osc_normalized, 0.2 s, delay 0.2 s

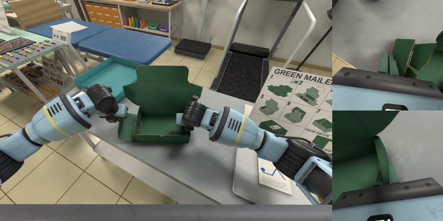R 554 -98 20, 46 -1 -89, -2 -100 0, 9. L 557 222 47, 29 1 -96, 0 -100 -1, 3. Base. Head 0 49. Camera 169 1 555, 66 0 -75, 0 -100 0

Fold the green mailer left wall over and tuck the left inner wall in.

[0.000, 0.000, 0.000, 0.000, 0.000, 0.000, 0.87, -0.005, -0.090, 0.092, 0.002, -0.004, 0.011, 0.35, 0.000, 0.000, 0.000, 0.000, 0.000]
